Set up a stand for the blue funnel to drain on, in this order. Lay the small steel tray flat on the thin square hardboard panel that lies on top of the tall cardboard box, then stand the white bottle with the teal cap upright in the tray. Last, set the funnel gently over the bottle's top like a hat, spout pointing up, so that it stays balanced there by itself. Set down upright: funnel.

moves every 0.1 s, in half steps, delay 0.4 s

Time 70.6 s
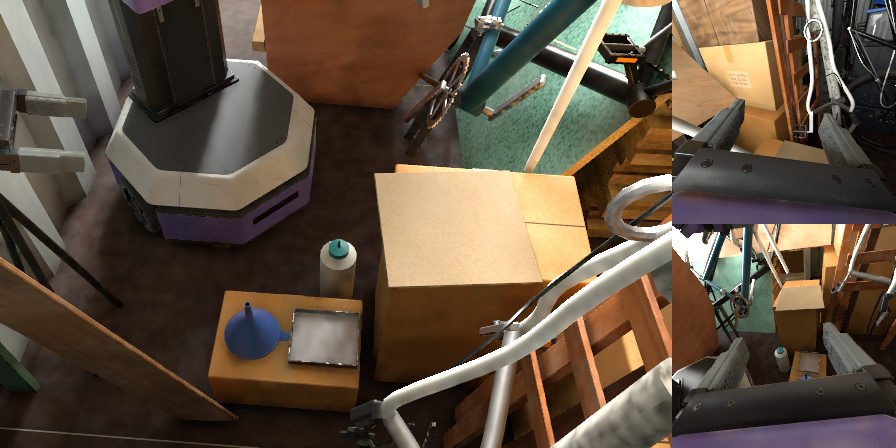C553 R421646394593529520522497403094e405565422 L545617442545507411414528458094e549577561

hold
R510512498497500501500
R524528496494502504496
R547554493490506508500
R567578489485508513497
R583596487479510517500
R588606485476510518497
R591610484476512520500
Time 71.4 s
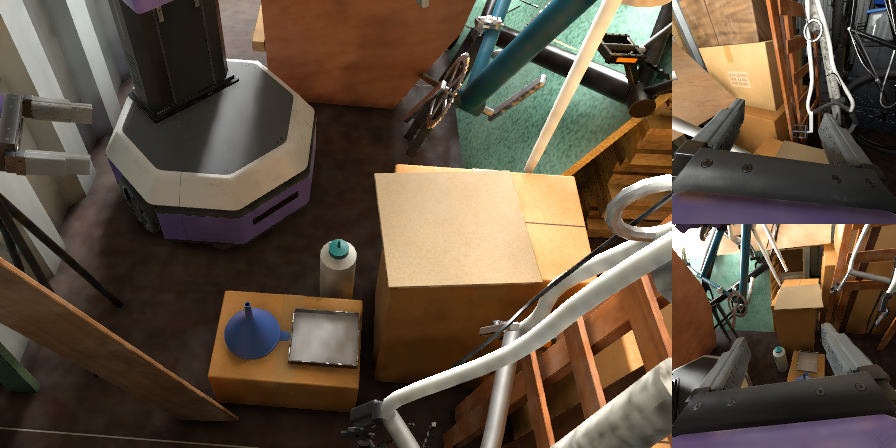C553 R424650394593531519521494402090e410567421 L545617442545507411414528458094e549577561

R591610484478512519497
R593610485476514518500
R593610485476514518497e598578541
R593610485476514520500e569558536
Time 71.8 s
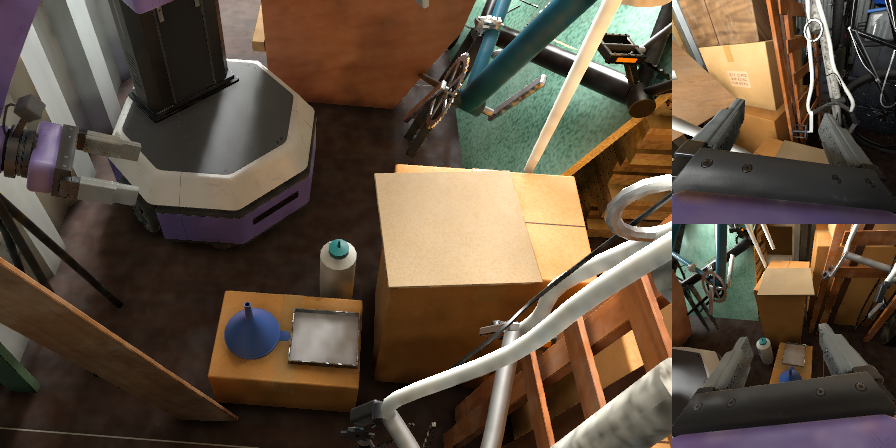C553 R439667391590542509517484403084e428579421 L545617442545507411414528458094e549577561

R591608484476512520497e537538519
R592608483476512520500e512522503
R590606482476512520496e502520492
R591606484477514520500e502530490
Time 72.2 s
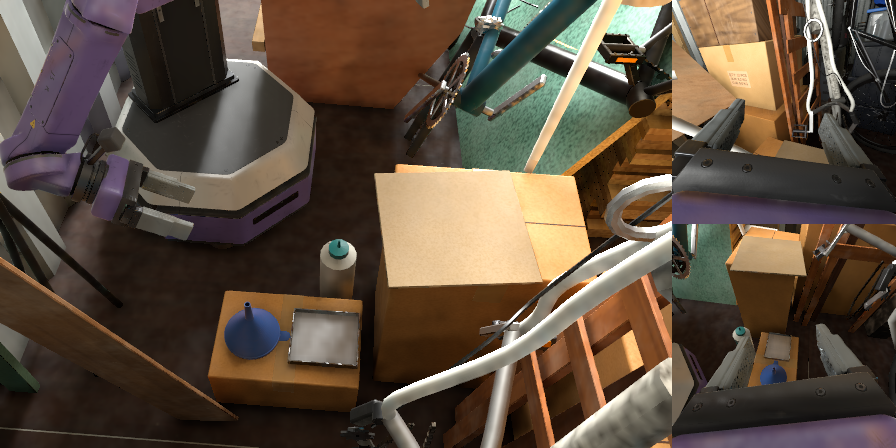C553 R454686389586551497513473405078e445592426 L545617442545507411414528458094e549577561

R589606488482514520494e508540493
R589608499490514522500e508546493
R587608511499516522492e506552492
R582606529512516523500e493550481
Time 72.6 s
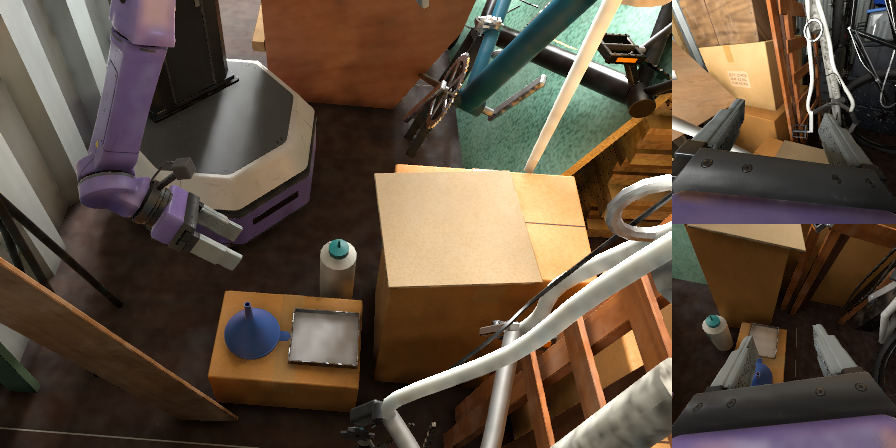C553 R470705386579559484510461409071e446597426 L545617442545507411414528458094e549577561

R577602544524518524493e482552472
R568594553533518524500e466550460
R563586560538518522490e458558457
R556584561541518521500e451574458
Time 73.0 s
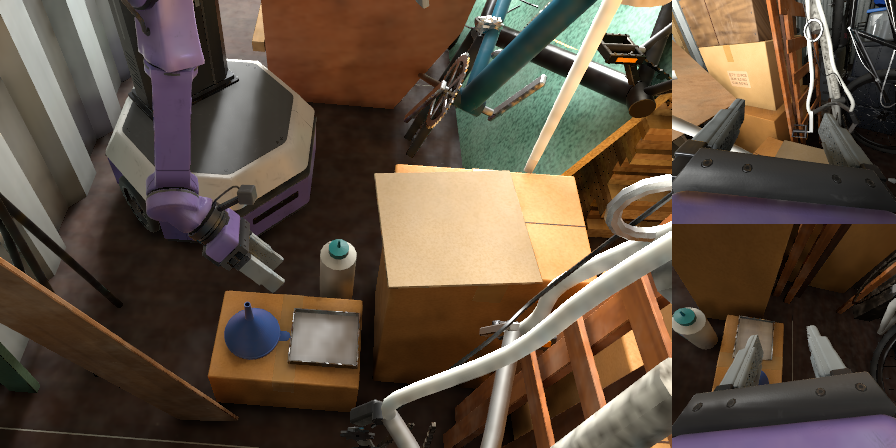C553 R485724387570568476508460409057e447606424 L545617442545507411414528458094e549577561

R551590561542516519489e448598465
R541602550537514515500e443628476
R529612533528510511495e443650496
R514608513516508507500e448646513
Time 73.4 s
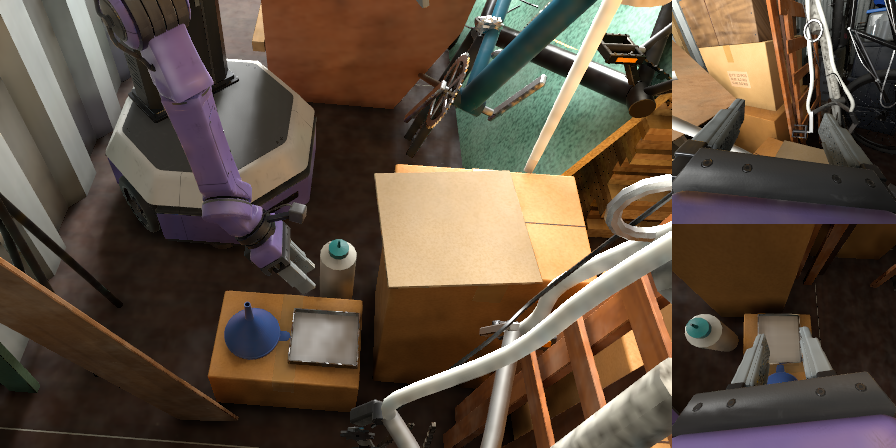C553 R497740397558580485502481402040e441616417 L545617442545507411414528458094e550577561

R503590499e460622526
R496560494e474580523
Re487540514
hold
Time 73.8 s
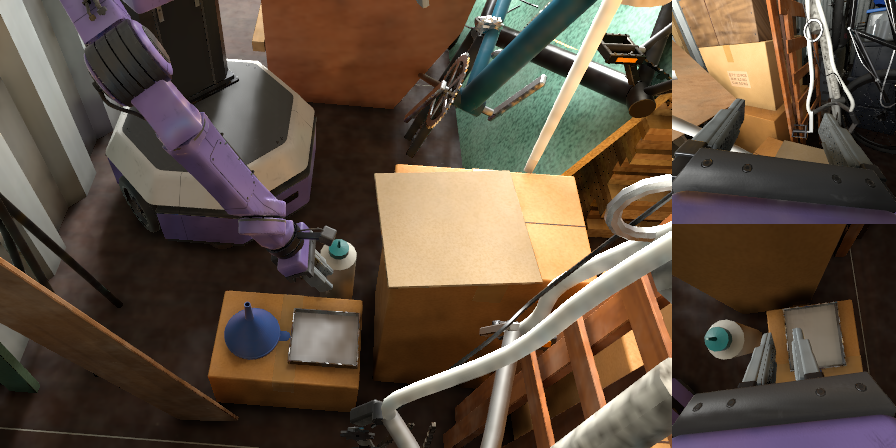C553 R503758404550586497496499400024e432639415 L545617442545507411414528459094e549577561

hold
hold
R500504500 L500502500
R500512500e500512500 L500512500e500512500
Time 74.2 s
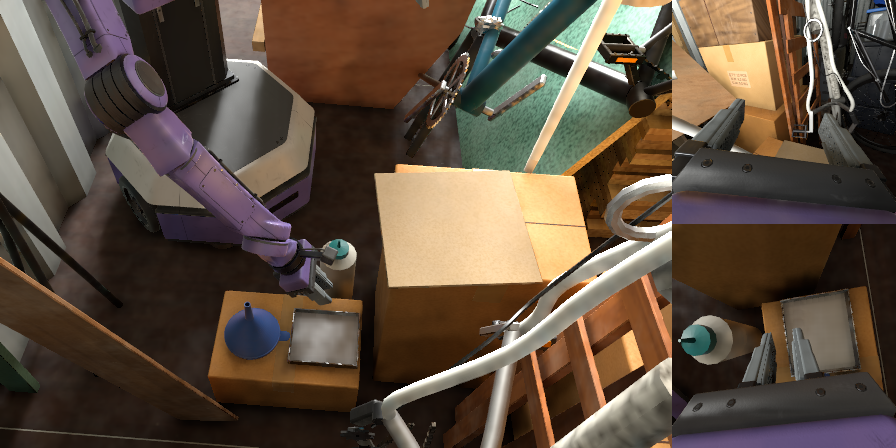C553 R503766403550587497495500400024e429649418 L545617442545507411414528459094e549577561

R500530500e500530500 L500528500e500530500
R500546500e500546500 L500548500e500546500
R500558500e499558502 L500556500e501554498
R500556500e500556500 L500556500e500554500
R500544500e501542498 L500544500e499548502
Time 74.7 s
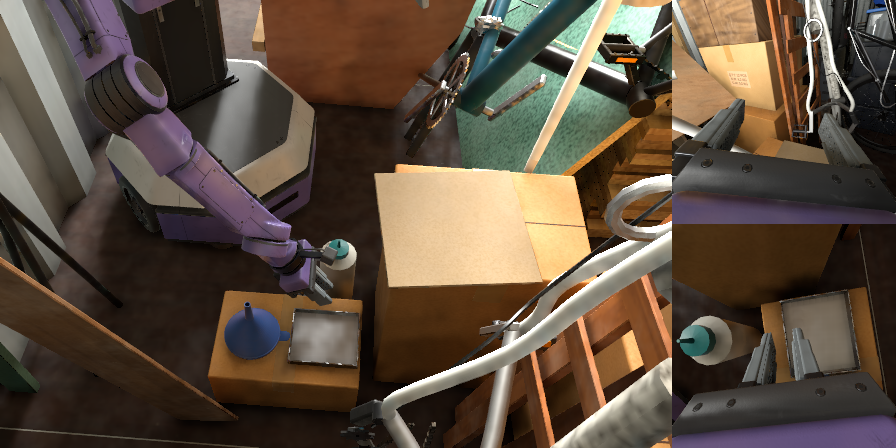C553 R503767403550587497495500400024e428651418 L545618442545507411414528458094e550579561

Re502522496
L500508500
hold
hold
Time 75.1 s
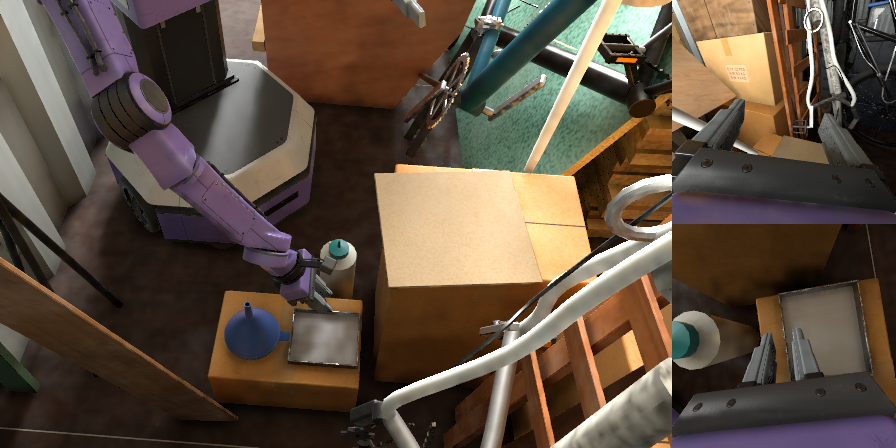C553 R502776403550587497495500400024e428661418 L545627442545507411414528458094e550588561

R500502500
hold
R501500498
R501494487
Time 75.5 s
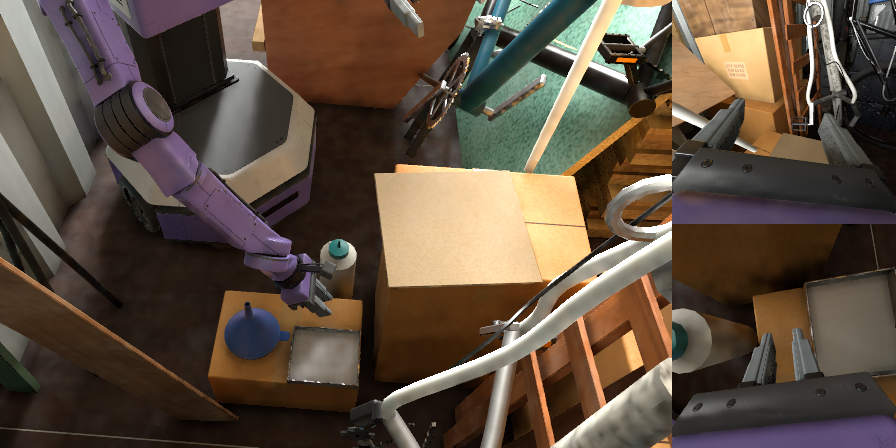C553 R503778403550587497495500400024e429662418 L545629442545507411414528458094e549589561

R505486474500502500500
R508476459
R511472452500504500500
R510472454
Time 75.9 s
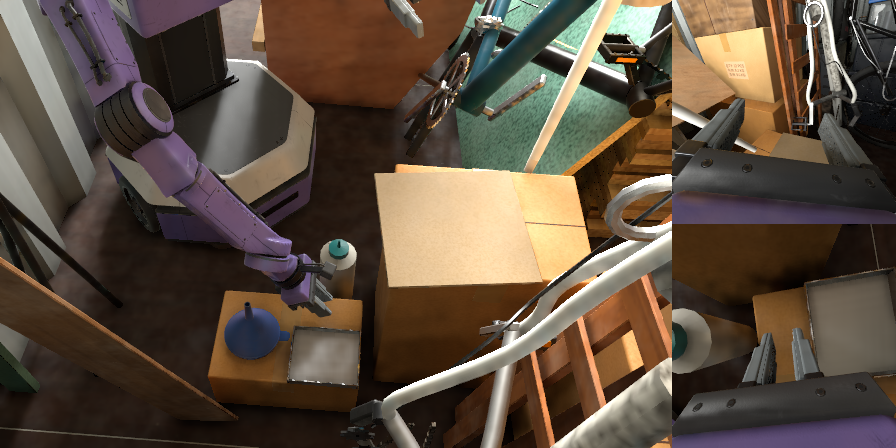C553 R503778403550587497495500400024e428662418 L545629442545507411414528458094e550589561

R510478463
R507486475501502498500
hold
hold
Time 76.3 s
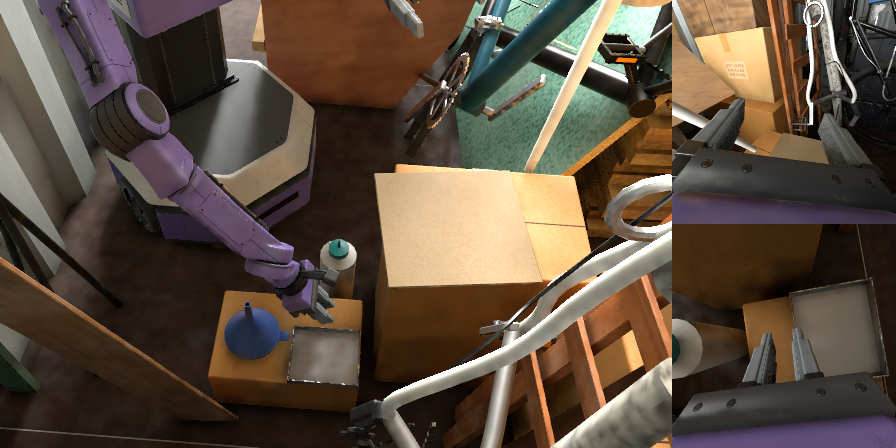C553 R504774396550587496493500400024e427661417 L545629442545507411414528458094e550589561

R500500500500500500500
hold
hold
R500510500e504506500 L500510500e499510502
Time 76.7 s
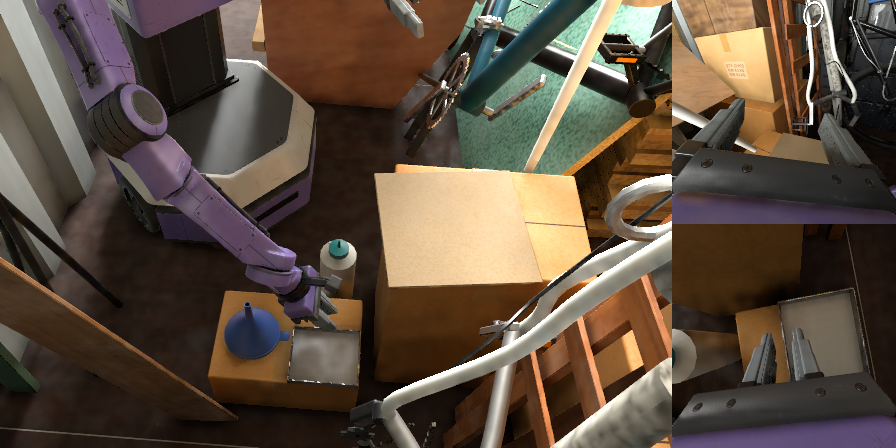C553 R505772393550586496492500400024e426662417 L545629442545507411414528458094e550589561

R500524500e504520500 L500524500e499526502
R500538500e504536500 L500540500e499540502
R500540500e501538498 L500540500e499542502
R500528500e500528500 L500528500e499530502
Re500514500
hold
